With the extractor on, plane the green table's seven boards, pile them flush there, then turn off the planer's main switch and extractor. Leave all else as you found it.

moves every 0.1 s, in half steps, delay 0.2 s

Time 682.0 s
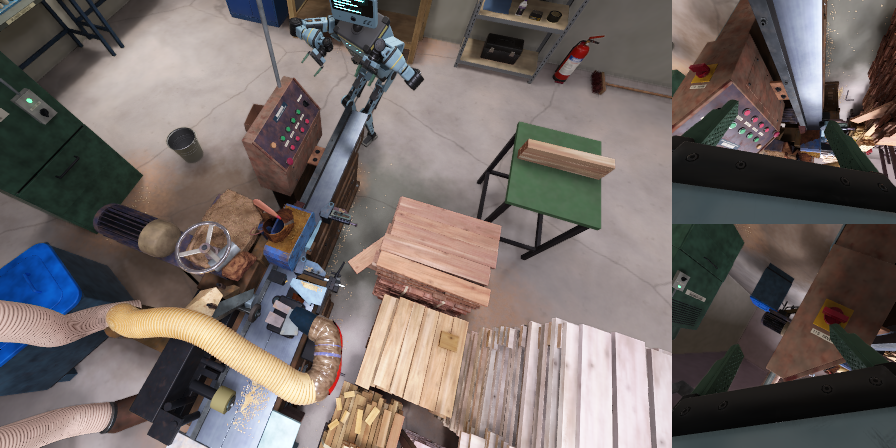C565 R445843718433542439571560463110e423819801 L537817645454579459567500426110e621818646

R503462548495522468500e507446532
R505460546495520468500e509438544
R505460546495520468500e513436550
R505460548495522468500e511450550
R507460546495522468500e507470542
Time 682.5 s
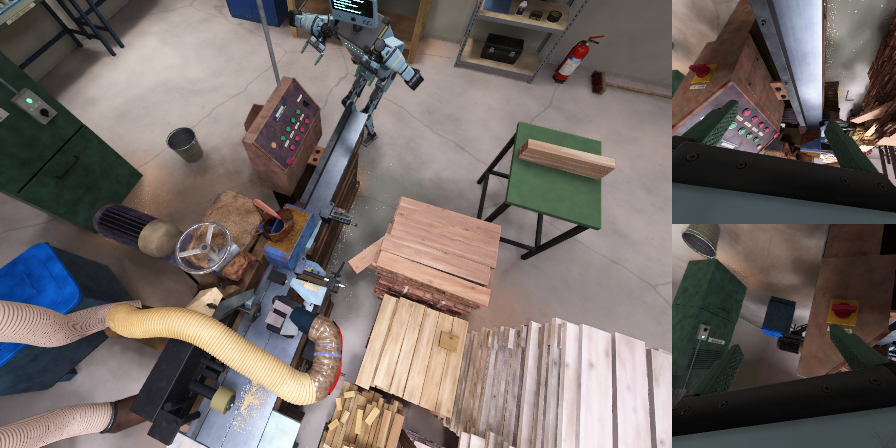C565 R447832730437559449577536447110e425806812 L537817645454579459567500426110e621818646

R507462544495520468500e507482538
R505462546495520468500
R505462544495520470500
R507468536496516474500
R504476526498512480500
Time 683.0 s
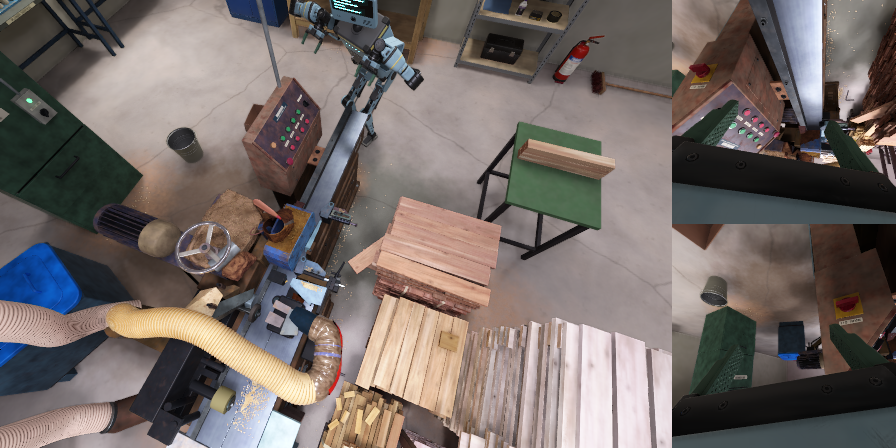C565 R448821743448574457572510431110e427800823 L537817645454579459567500426110e621818646

R500488514500508490500
hold
R500500500500500500500
hold
B499500499
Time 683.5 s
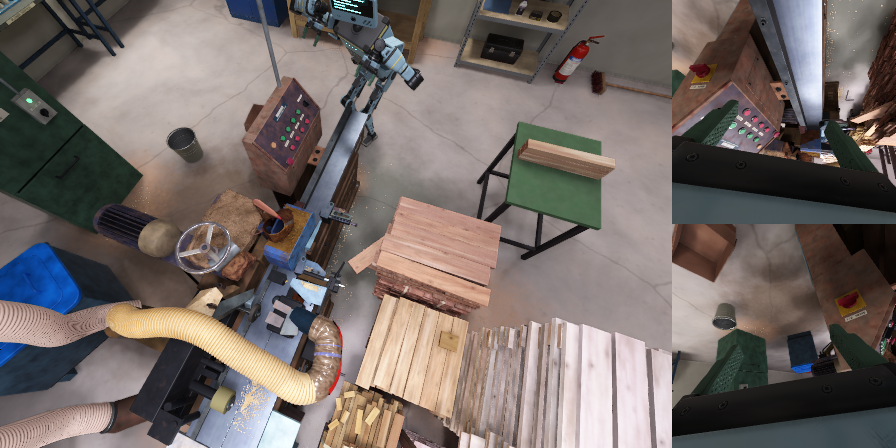C565 R449817748454579459566500425110e428799825 L537817645454579459567500426110e621818646

B496497493
B490493482
B483488468
B476483456
R502500504 B469479445
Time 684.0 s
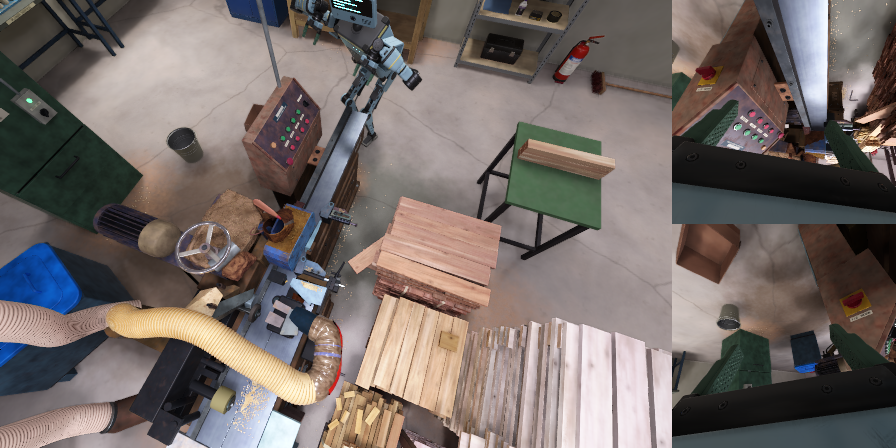C565 R448817758452579462563501422110e431799837 L531817651452579461563500422110e615818648

B464476437
B460474429
B458473425
B457473424
B458473425
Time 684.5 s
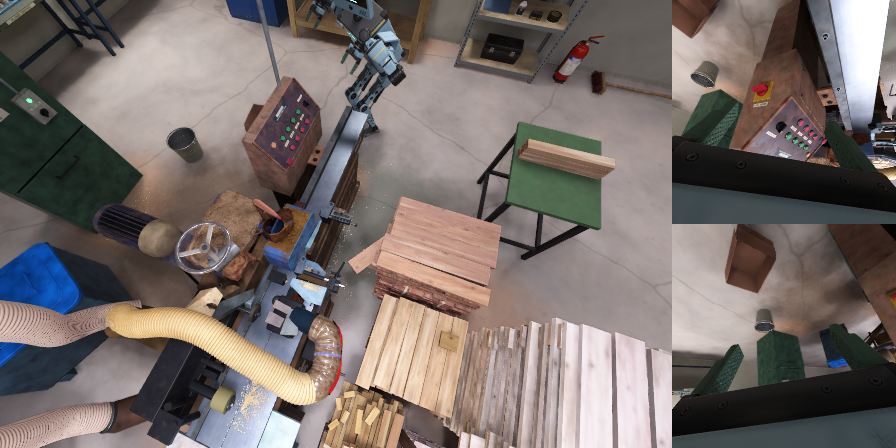C565 R453817809444579474542500409110e455799889 L508817685444579474543500409110e589818661

B459474428
B462476433
B467479441
B474482451
B480486463
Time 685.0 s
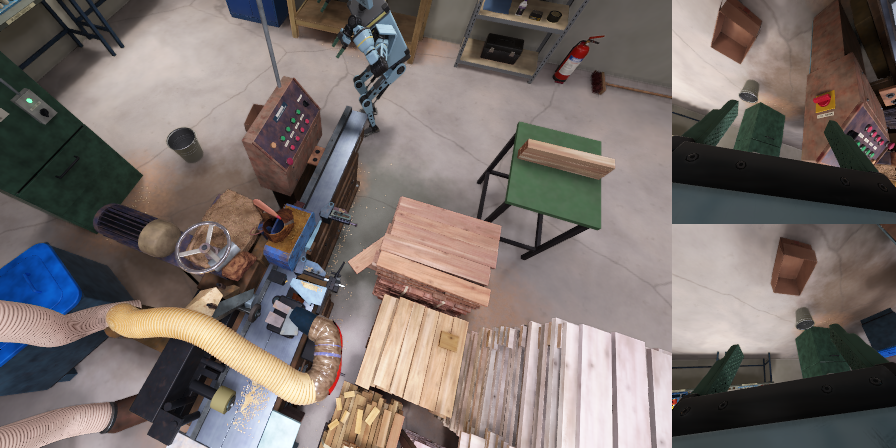C565 R472817860439579489517500402110e495800937 L493817726439579489518500402110e565818682

B487491475
B494496488
hold
hold
hold
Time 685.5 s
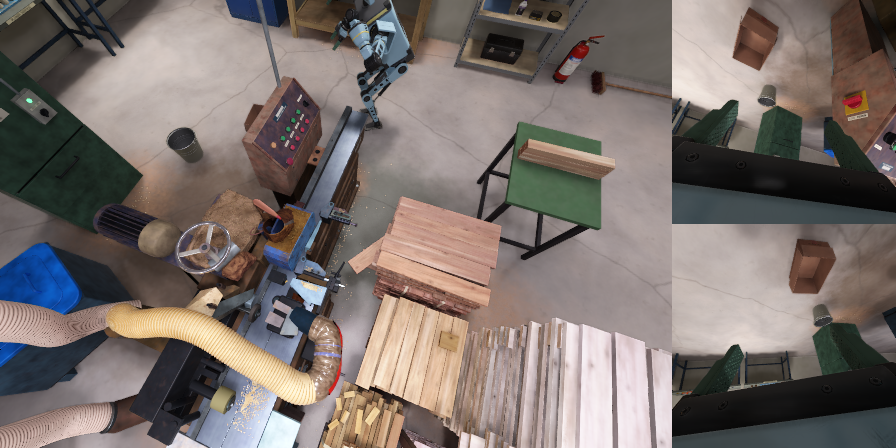C565 R481817874439579494509500400110e509799949 L490817739439579494510500400110e558818689

hold
hold
hold
hold
hold
B503499500
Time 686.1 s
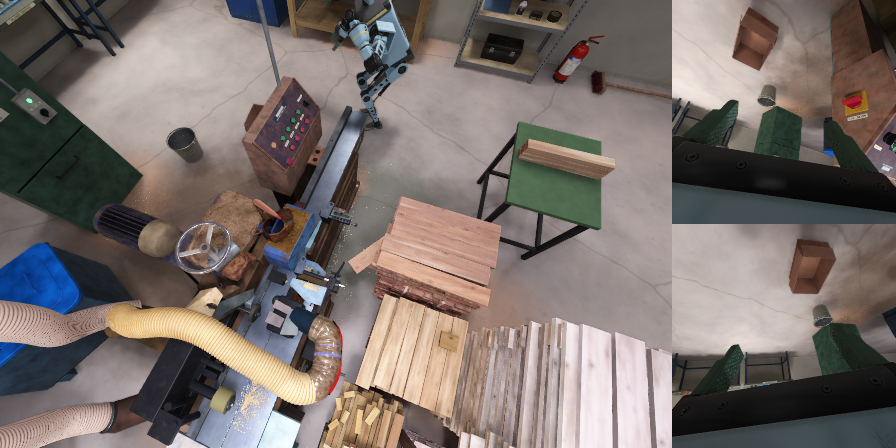C565 R480817873439579495509500400110e509799949 L490817739439579494510500400110e558818689

B507497499
B512495498
B516493498
B520491497
B523489497
B527487496
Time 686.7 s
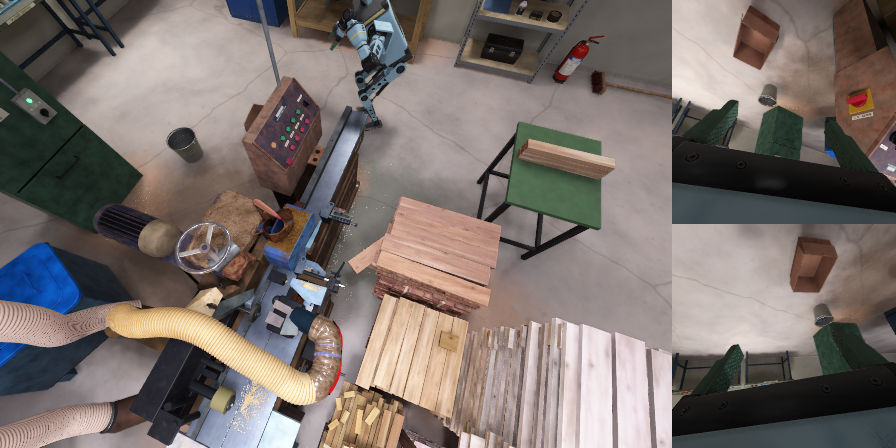C565 R475817876439579495509500400110e503799952 L484817741439579494509500400110e550818692

B531485496
B535484495
B538483494
B542481494
B545479494
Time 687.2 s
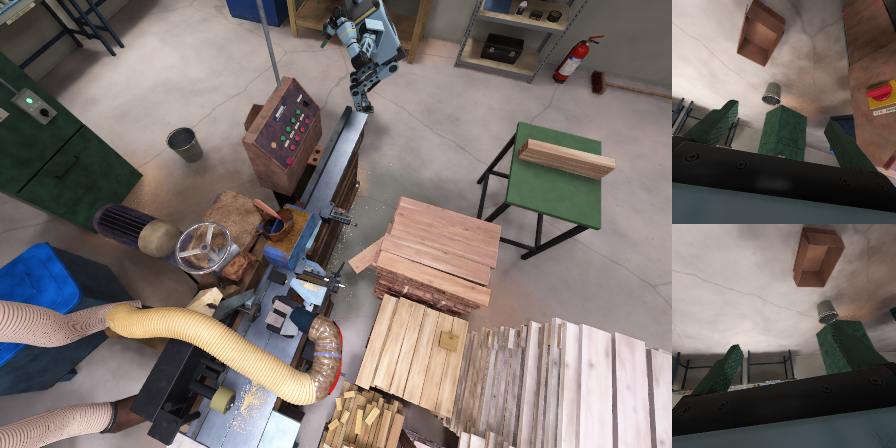C565 R458817884439579496507500400110e487799960 L466817749439579495508500400110e530818699

B548478493
B551476493
B553475493
B556474492
B559473491
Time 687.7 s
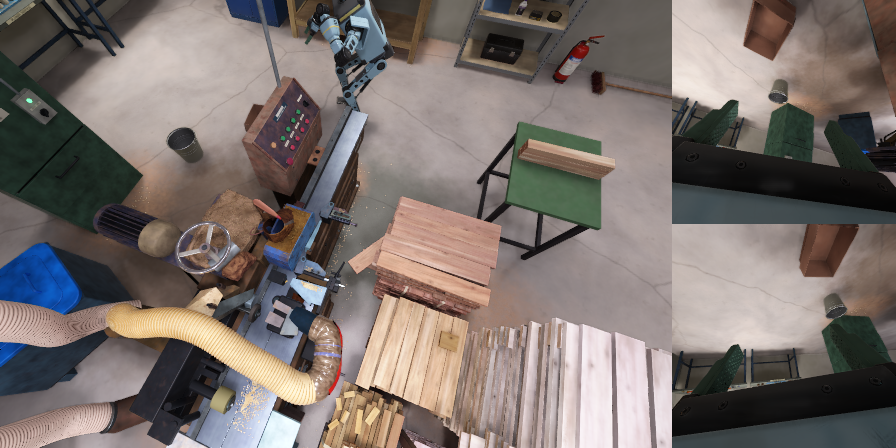C565 R433817897438579497505500400110e462799972 L437817762439579497505500400110e499818710

B561472491
B562471491
B563470491
B565470491
B567469491
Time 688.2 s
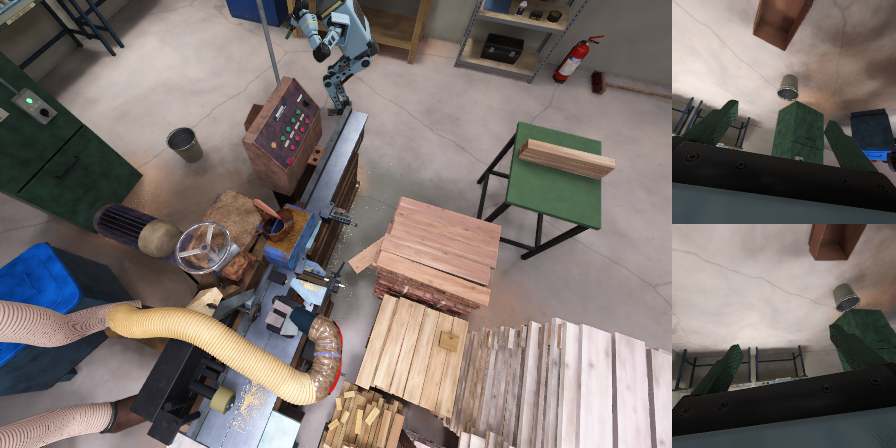C565 R401817914438579499501500400110e433799989 L401817779438579499502500400110e460818726

B568469490
B568468490
B569468490
B568468491
B569468490
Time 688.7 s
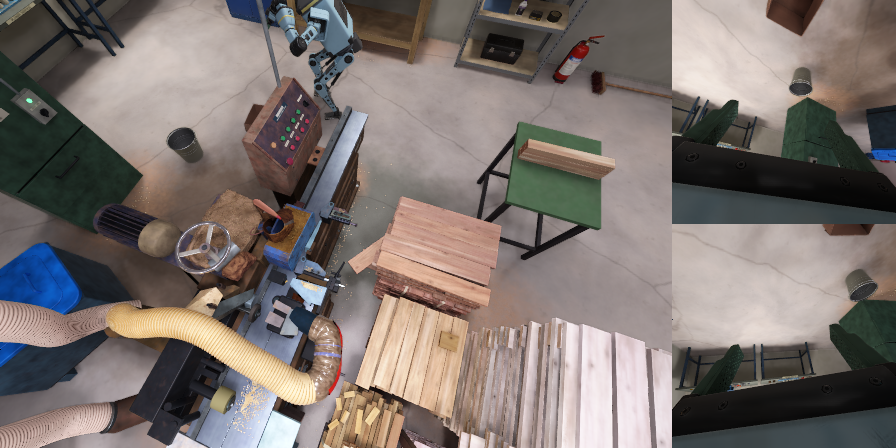C565 R366817934439579502498500400110e400799999 L361817800438579501498500400110e418818744

B568468490
B568468490
B567469491
B566470491
B565470491
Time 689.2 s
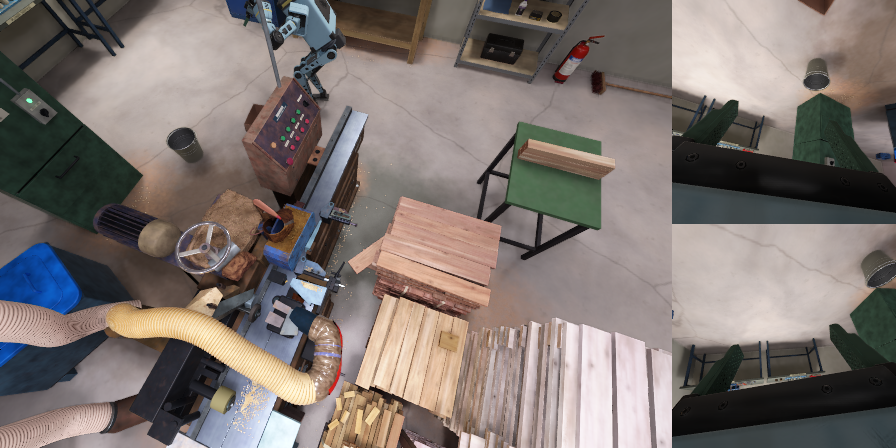C565 R332817957439579504494500400110e369799999 L321817822439579503495500400110e377818765

B563471491
B561472491
B559473492
B557473492
B554474492
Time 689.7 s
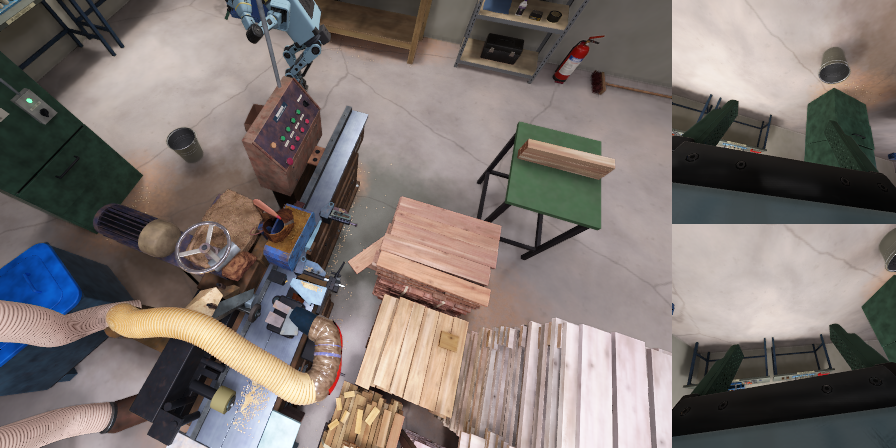C565 R300817978439579506491500400110e340799999 L285817844439579505491500400110e340818784

B552476492
B549477493
B546479494
B543481494
B540482494
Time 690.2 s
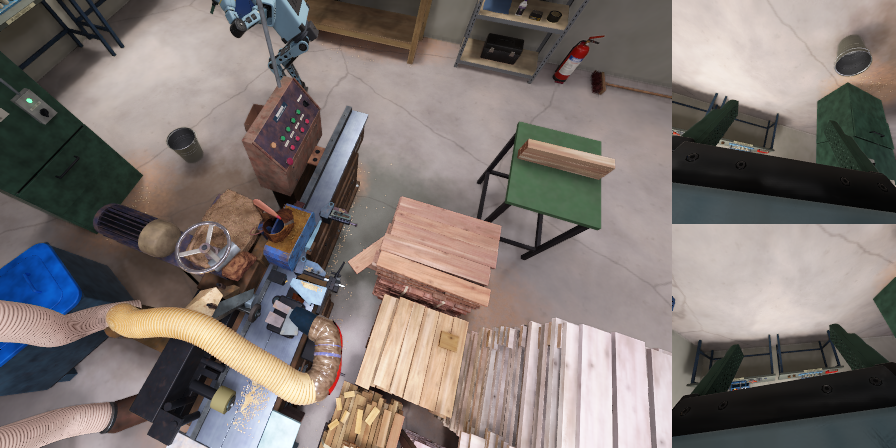C565 R275817997439579508488500401110e317799999 L256817863439579507488500401110e310818802

B536483495
B533485496
B529487496
B525488496
B521490497
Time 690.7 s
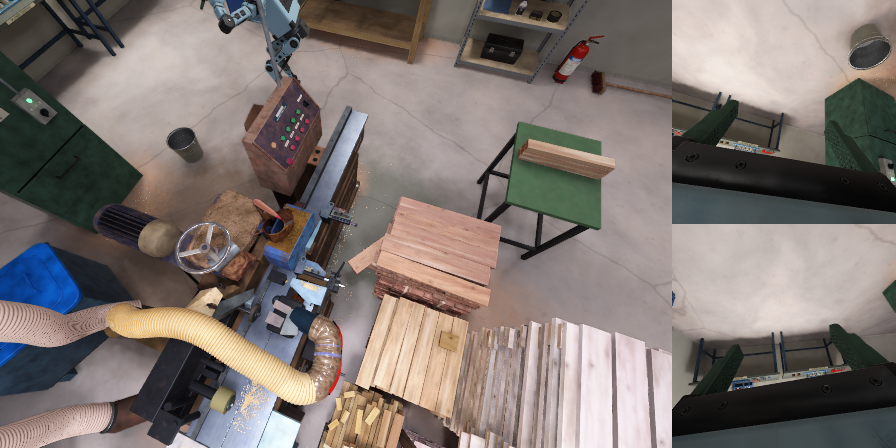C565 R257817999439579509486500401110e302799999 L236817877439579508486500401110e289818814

B517492498
B512494498
B508496498
B505498499
hold
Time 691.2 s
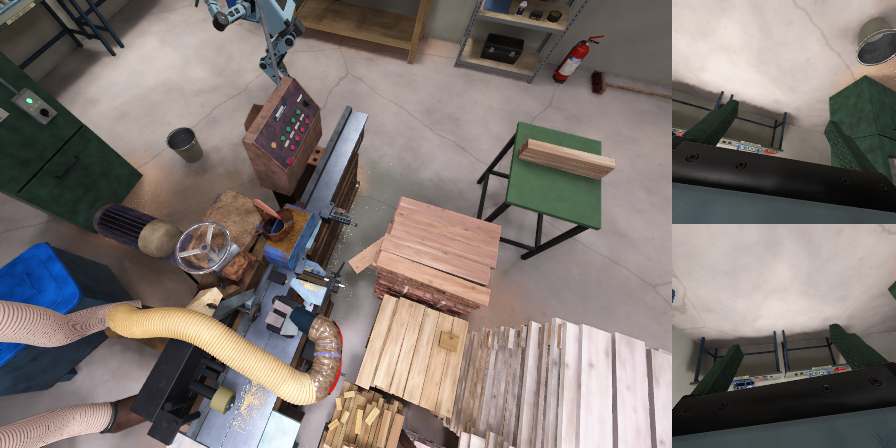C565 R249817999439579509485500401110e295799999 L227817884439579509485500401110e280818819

hold
hold
hold
hold
hold
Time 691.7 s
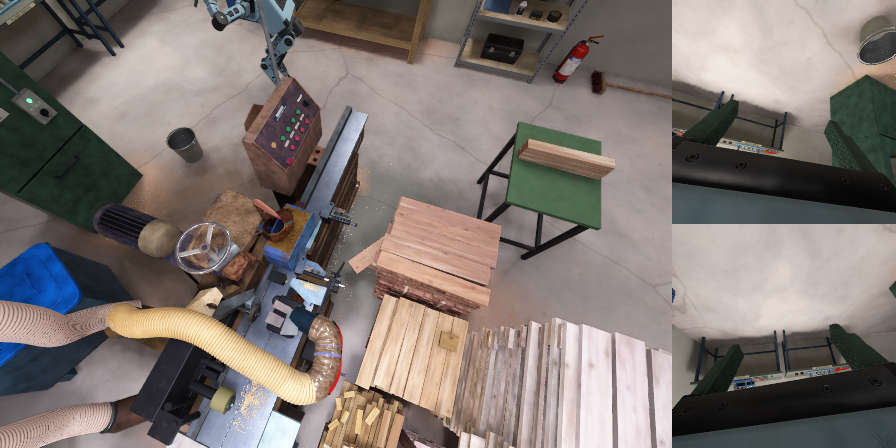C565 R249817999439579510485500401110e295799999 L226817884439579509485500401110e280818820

hold
B503500501
B507500503
B511499505
B514499506
B517499508
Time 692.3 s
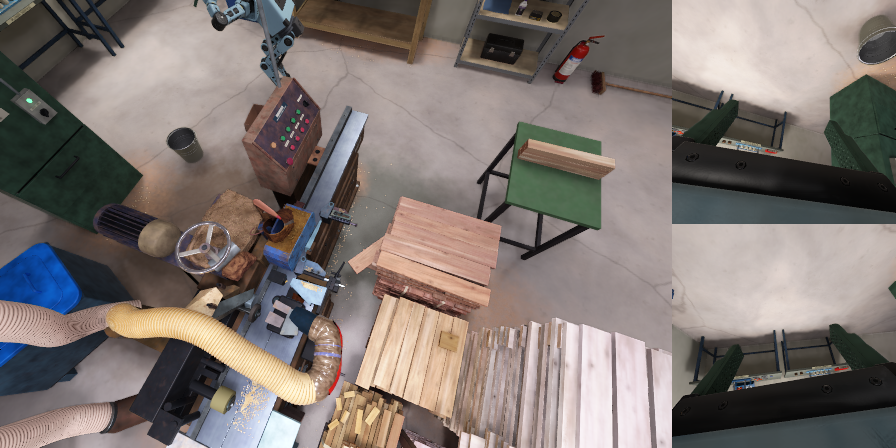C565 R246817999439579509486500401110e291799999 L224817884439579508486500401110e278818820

B521498510
B524498511
B528498512
B531498513
B534498515
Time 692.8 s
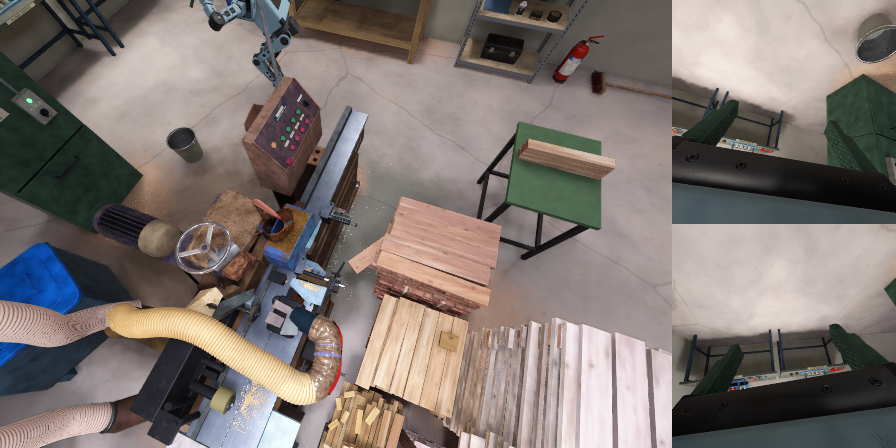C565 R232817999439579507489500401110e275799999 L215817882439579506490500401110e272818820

B537498517
B541498518
B544497519
B546497521
B549497522
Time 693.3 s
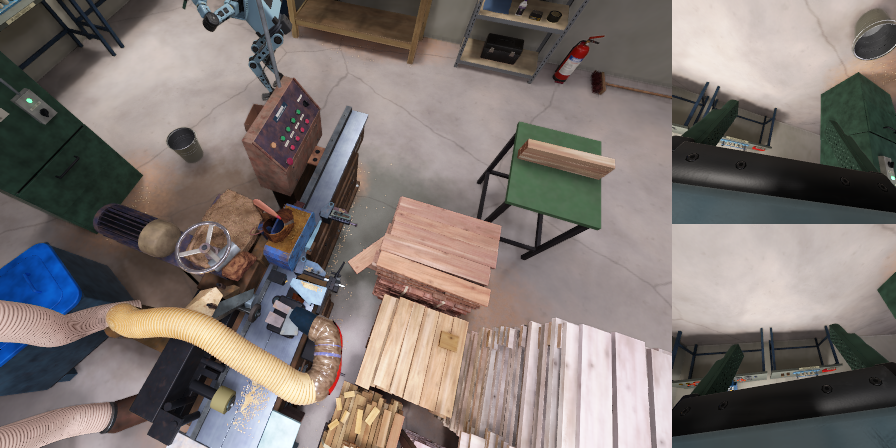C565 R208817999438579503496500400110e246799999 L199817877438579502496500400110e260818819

B552497523
B555497524
B557497525
B559497526
B561497527
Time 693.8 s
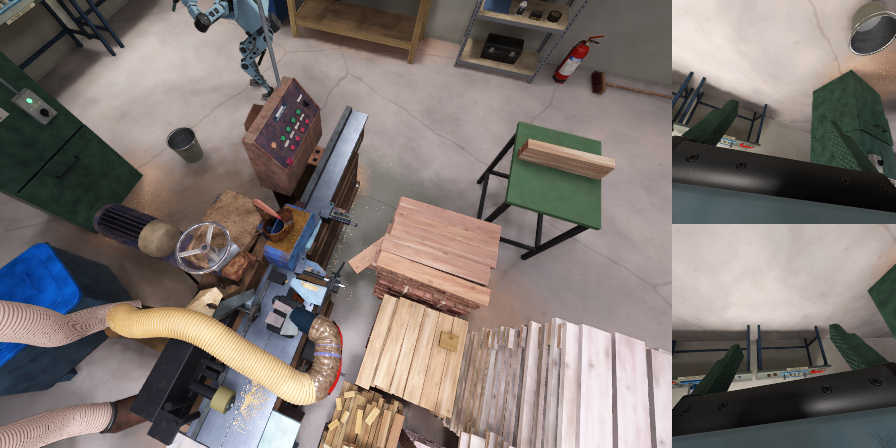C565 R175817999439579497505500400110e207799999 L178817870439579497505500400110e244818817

B563497528
B566496529
B568496530
B569497531
B570497532
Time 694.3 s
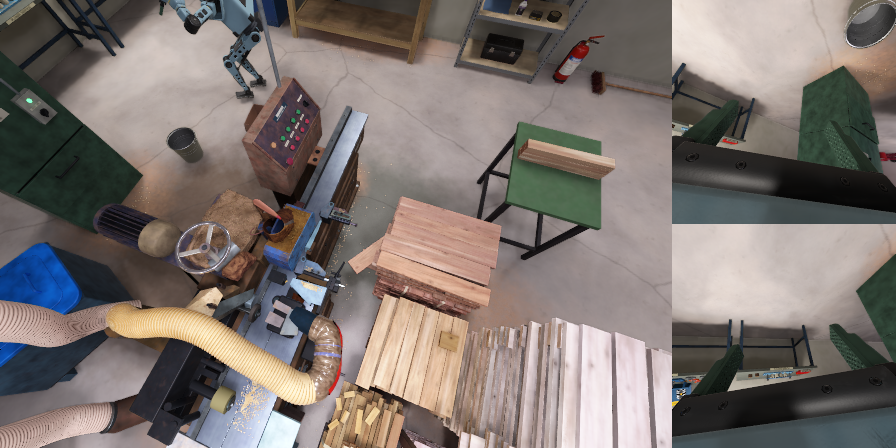C565 R136817992439579491515500401110e160799999 L154817858439579490516500401110e225818813

B572496532
B573496532
B574497533
B575497534
B576496534
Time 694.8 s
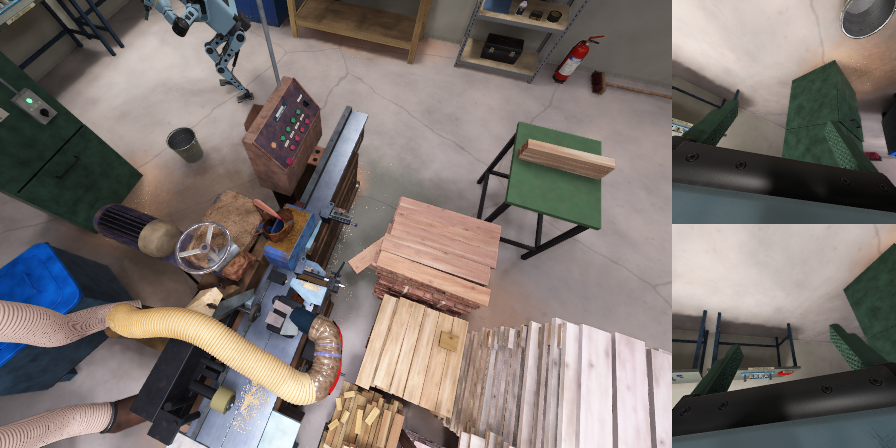C565 R094817973441579484527500404110e109799999 L128817842441579483528500404110e204818805

B576496534
B577496534
B577497534
B577497534
B577496534
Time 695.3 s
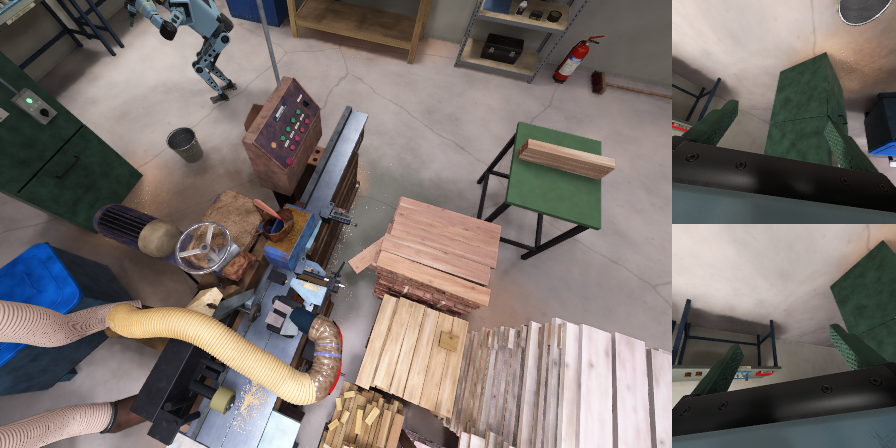C565 R053817947443579476539500408110e057799999 L103817822444579475540500408110e183818795

B576496534
B576496534
B576496534
B575497533
B574497532
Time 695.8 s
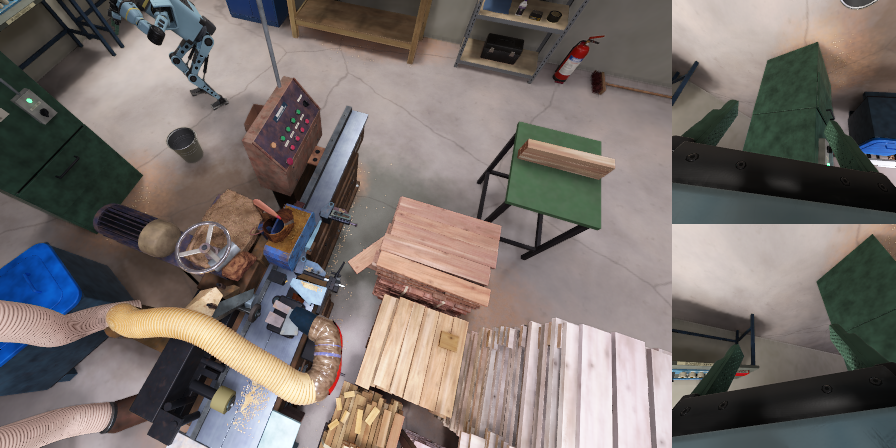C565 R015817915447579469551500414110e009799996 L081817798447579468551500414110e164818782

B572496532
B571496532
B570497531
B568497530
B567497530
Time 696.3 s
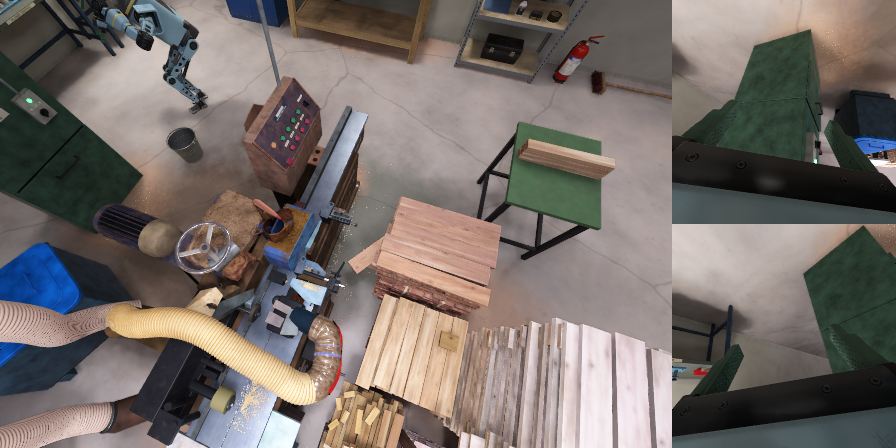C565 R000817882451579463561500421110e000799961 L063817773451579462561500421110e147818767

B565496529
B563496528
B561497527
B559497526
B556497525
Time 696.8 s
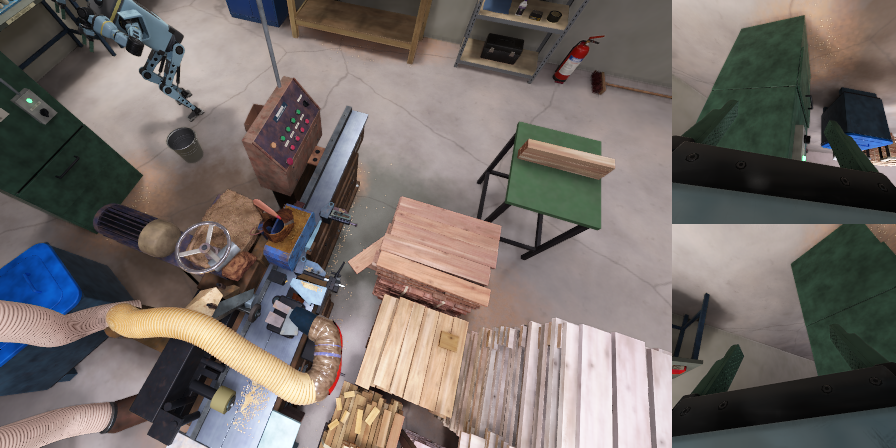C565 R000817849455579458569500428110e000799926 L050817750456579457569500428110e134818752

B554497524
B551497523
B548497521
B545497520
B543497519
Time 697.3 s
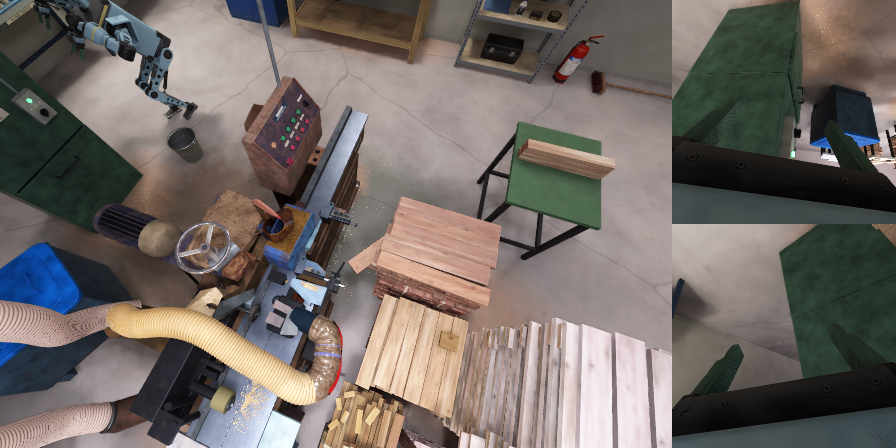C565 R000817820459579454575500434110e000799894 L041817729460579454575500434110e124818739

B540498518
B537498516
B533498515
B530498513
B526498512
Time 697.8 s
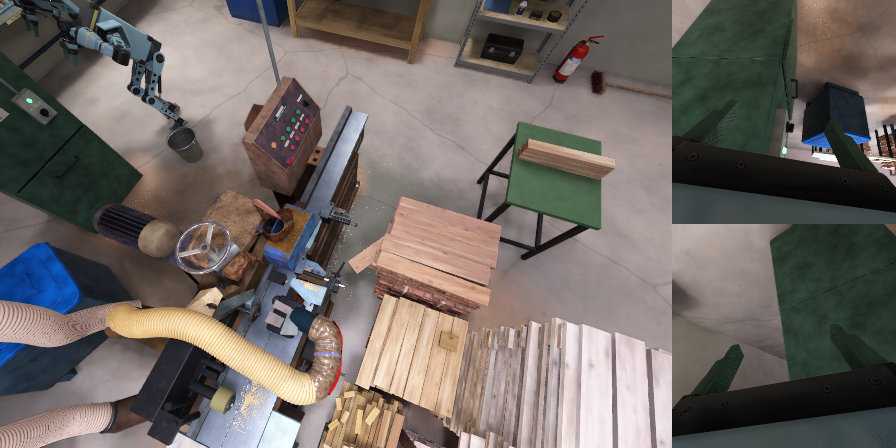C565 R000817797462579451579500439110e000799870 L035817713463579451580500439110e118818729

B523498510
B520499509
B517499507
B513499506
B509499504
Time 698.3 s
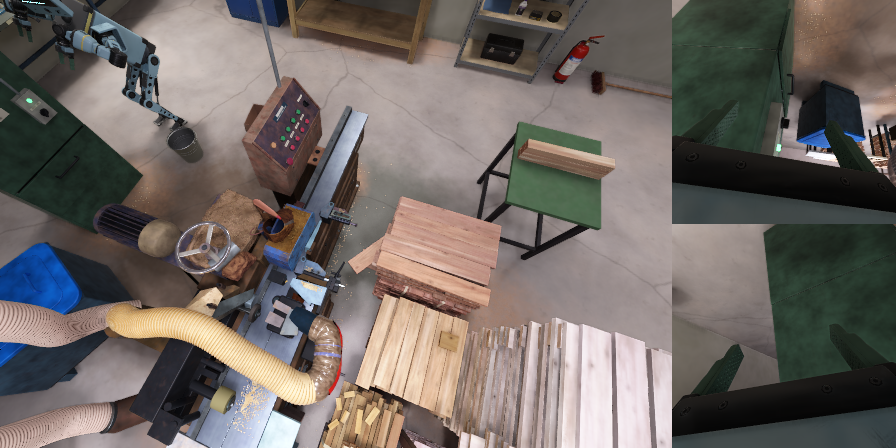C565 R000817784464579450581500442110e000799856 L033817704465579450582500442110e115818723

B505499503
hold
hold
hold
hold
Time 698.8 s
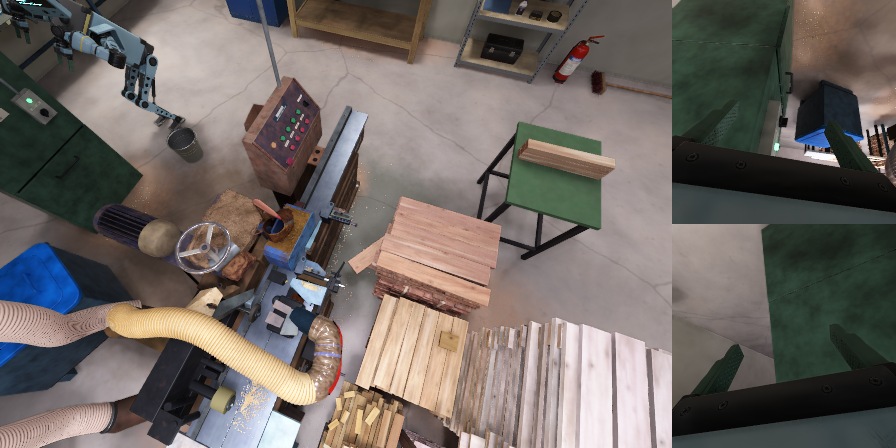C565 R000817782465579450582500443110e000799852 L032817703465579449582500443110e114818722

hold
B503502500
B513507501
B527514502
B539521502
B547526502
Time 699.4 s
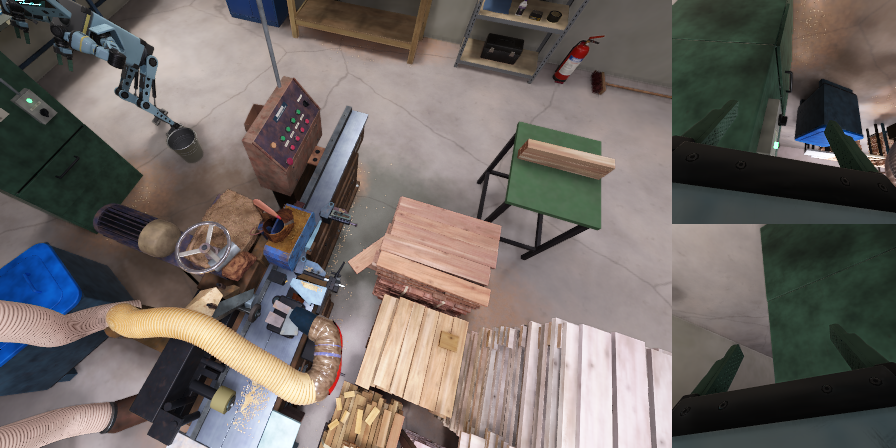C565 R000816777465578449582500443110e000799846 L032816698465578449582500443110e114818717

B550527503
B549526503
B542523503
B532517502
B519510501
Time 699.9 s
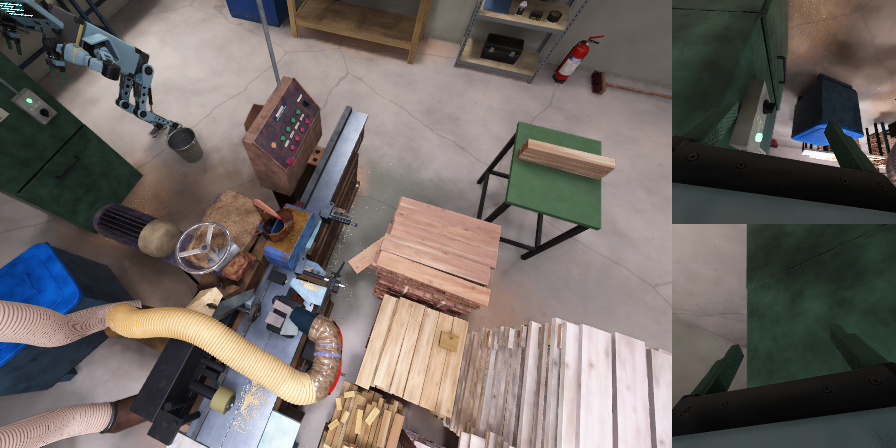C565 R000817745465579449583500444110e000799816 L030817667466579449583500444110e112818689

hold
hold
hold
hold
hold
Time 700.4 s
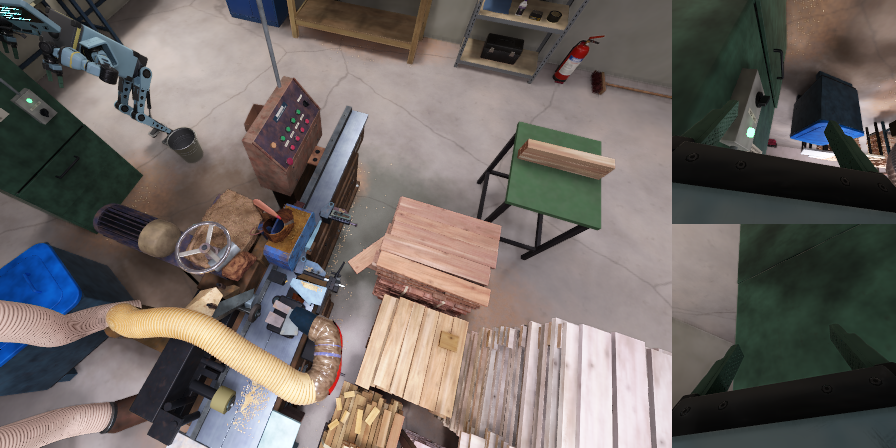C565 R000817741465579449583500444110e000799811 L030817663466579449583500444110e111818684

hold
hold
L498506496508498504460
L494514488518496510460
L492520480528494514460
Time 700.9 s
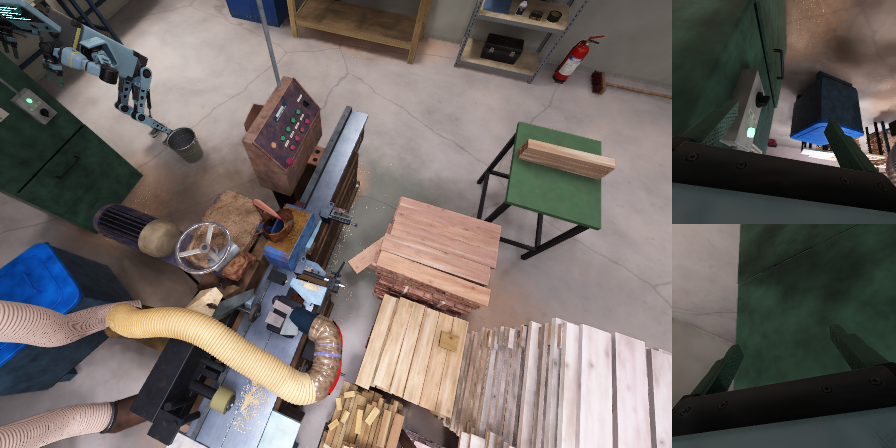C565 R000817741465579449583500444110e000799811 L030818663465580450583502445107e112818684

L492522480532494515460
L492522478532494515466
L490522478532494515500
L490522478534494517500
L490522478534494517500
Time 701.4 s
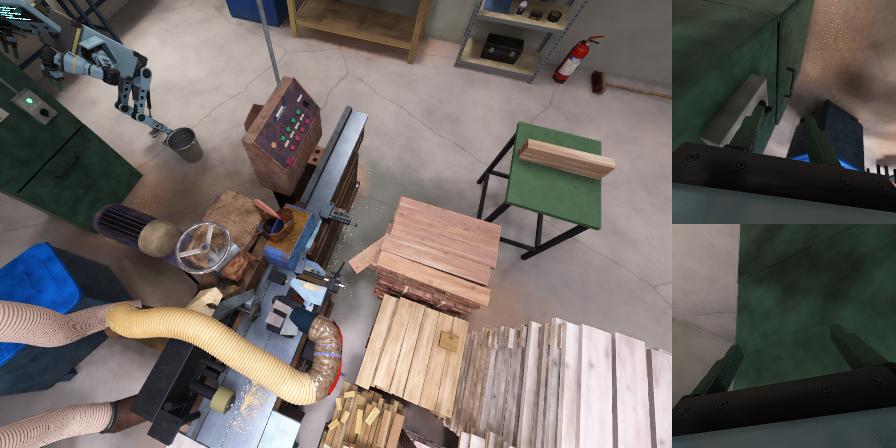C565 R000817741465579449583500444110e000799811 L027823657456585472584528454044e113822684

L490520478532492515500
L490520480532492515500
L490520480532494517500
L490520478532494517500
L490518478534494515500
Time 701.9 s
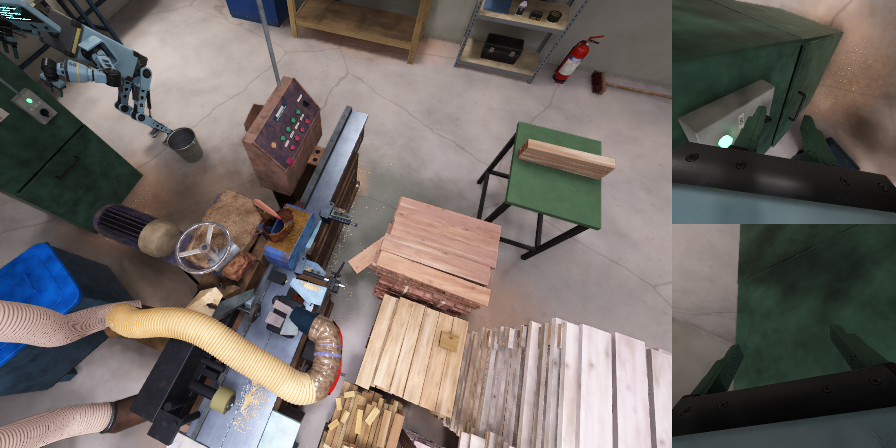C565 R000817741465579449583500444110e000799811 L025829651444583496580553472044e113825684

L490518478534494515500
L490518476532494517500
L490518476532492517500
L490518476532492515500e490508492
L490518478534494515500e490506492
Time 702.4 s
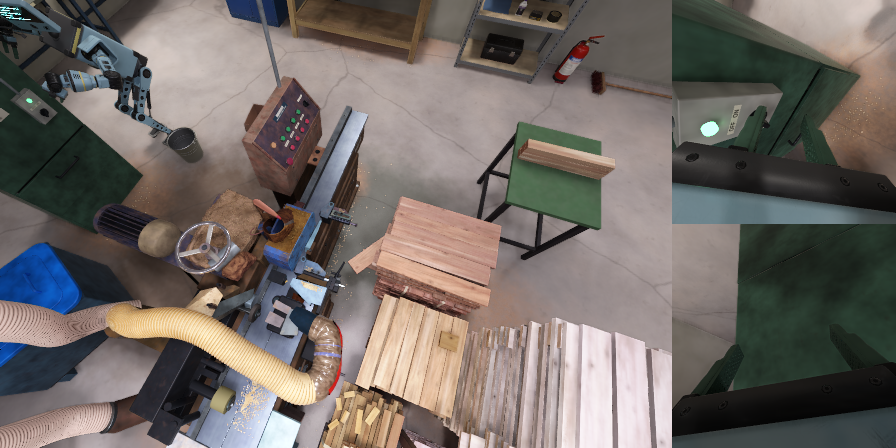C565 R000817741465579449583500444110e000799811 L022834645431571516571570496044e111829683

L490516476534494517500
L490516476532494517500
L490514476532494515500
L492514474532492515500
L492516474534492515500
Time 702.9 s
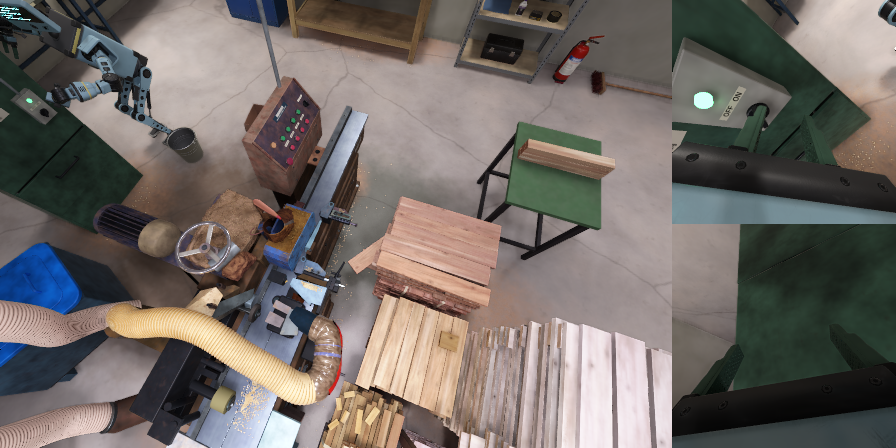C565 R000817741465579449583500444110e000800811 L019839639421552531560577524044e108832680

L492516474534494515500
L490514474532494517500
L490514472532494517500
L492516472534494515500
L492516472534494515500
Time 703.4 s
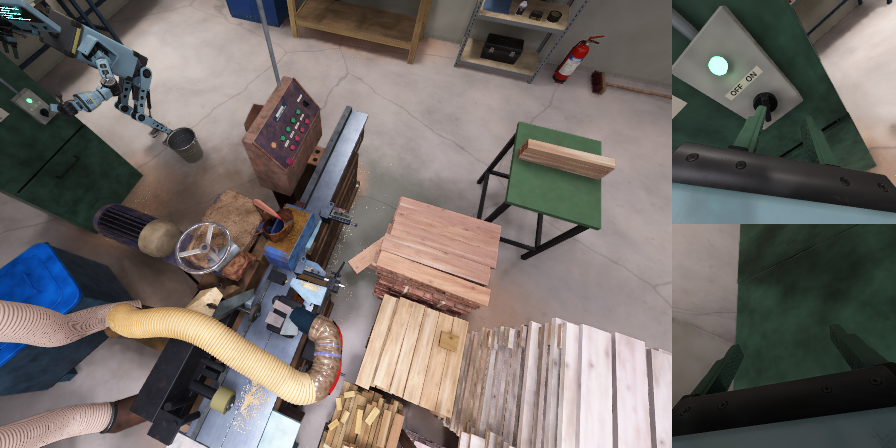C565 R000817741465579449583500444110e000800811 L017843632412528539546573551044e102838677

L492514472532492515500
L492514472530492515500
L494512478526494514500
L496508484520496510500
L498504492510498506500
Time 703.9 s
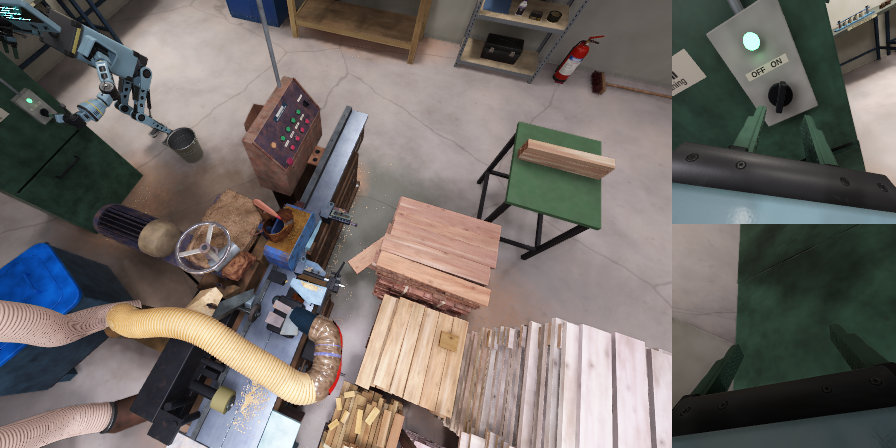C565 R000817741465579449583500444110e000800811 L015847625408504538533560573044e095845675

hold
L500500500500500500500
hold
L496500500
L478500510
L458500519
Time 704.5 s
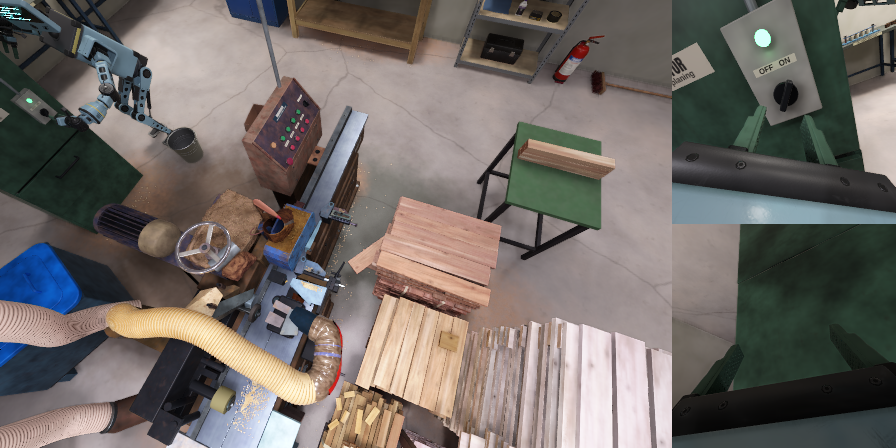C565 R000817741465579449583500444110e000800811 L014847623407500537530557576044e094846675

L450502523
L448502523e494500496
L454502521
L462500517
L466502513
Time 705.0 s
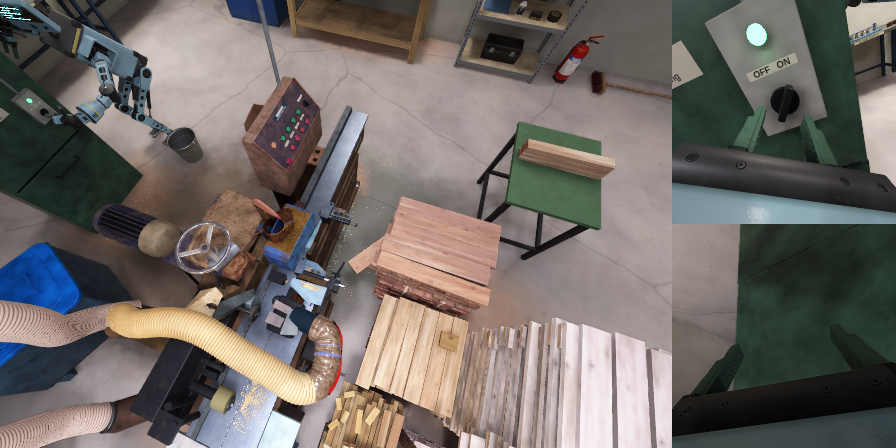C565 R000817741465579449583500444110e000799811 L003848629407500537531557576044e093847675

L470500513
L480500508
hold
hold
L502500500500502500460
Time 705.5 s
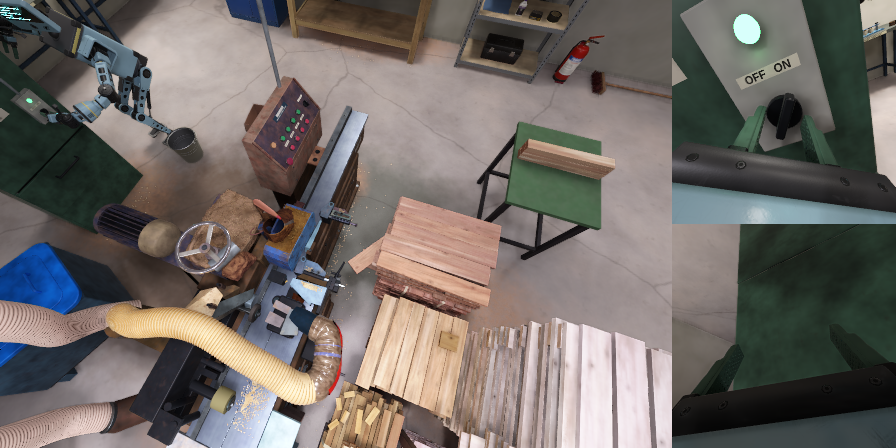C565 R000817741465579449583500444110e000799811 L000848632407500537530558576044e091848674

L502500500500502500460
L500500500500500500460
hold
hold
hold
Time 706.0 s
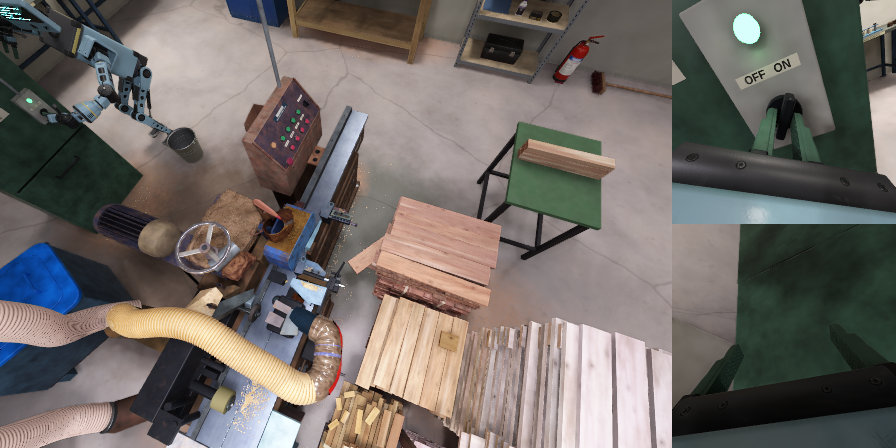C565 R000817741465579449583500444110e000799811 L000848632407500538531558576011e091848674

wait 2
L500498498514500494500
L500498498530500487500
L500498498546500481500
L500498498556500477500
L500498498562500475500
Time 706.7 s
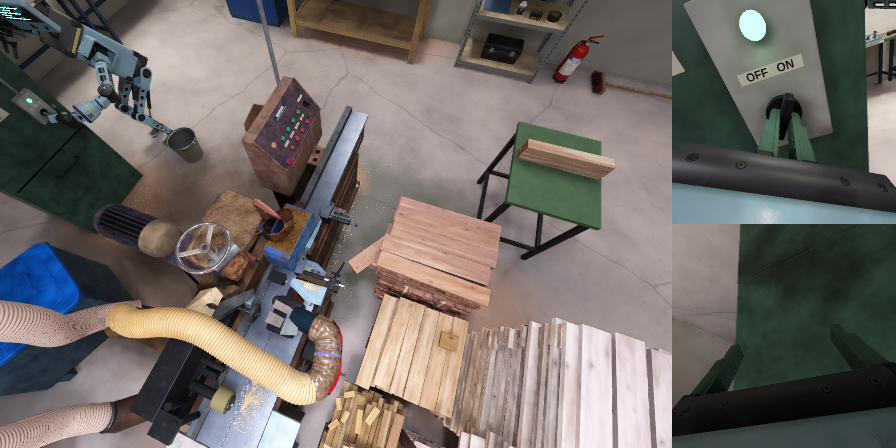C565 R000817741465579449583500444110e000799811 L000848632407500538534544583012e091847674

L500498498564500473500
L500498498562502473500e500480496
L500498498562502475500
L500498498562502475500
L500498498560502475500
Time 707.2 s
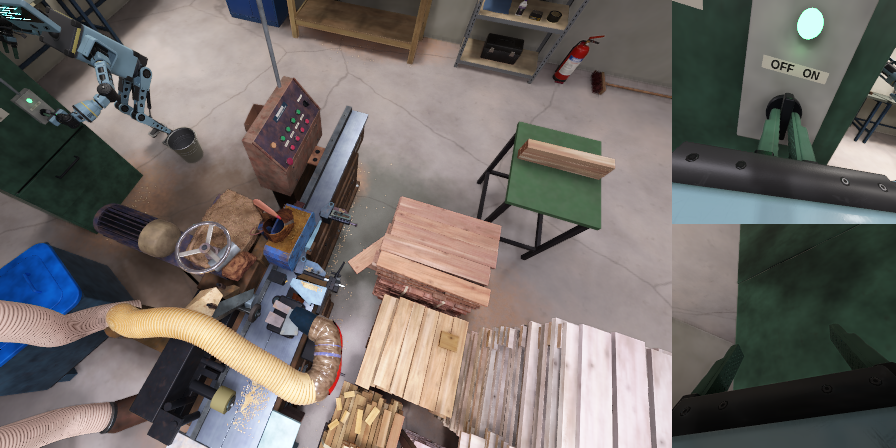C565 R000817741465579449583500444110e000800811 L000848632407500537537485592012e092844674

L500498498548502479500
L500498498534502485500
L500498498518502492500
hold
L498498498504502498500
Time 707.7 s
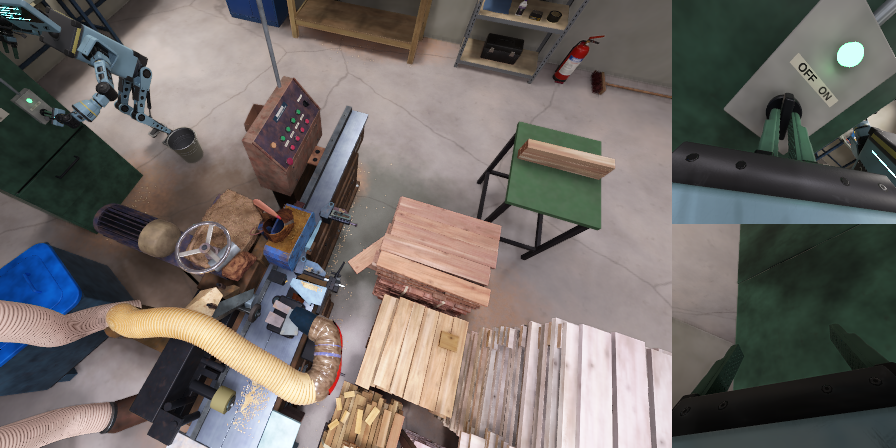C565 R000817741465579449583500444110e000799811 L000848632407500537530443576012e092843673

hold
hold
L500498498504502498533
hold
hold
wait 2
